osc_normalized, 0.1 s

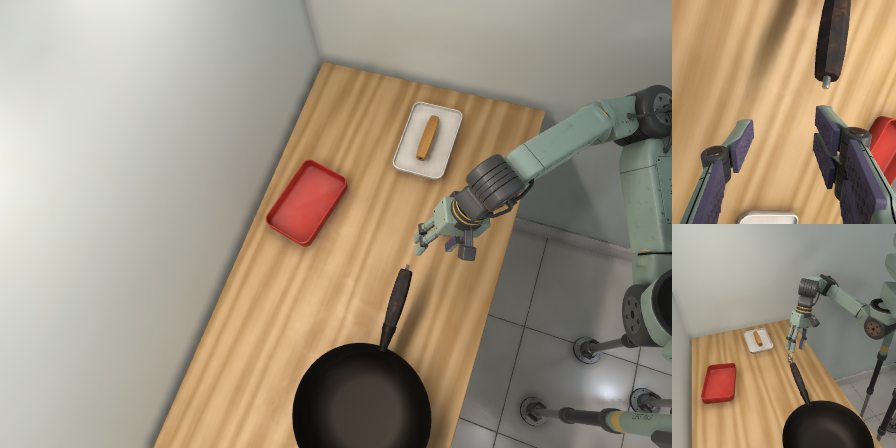R 616 157 162, 18 31 -93, 69 63 34, 54. Base. Camera 458 408 1117, 33 -14 -93, -71 -68 -15

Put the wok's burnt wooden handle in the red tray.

[-0.043, 0.121, -0.004, 0.096, -0.055, 0.012, 0.10, 0.000, 0.000, 0.000]
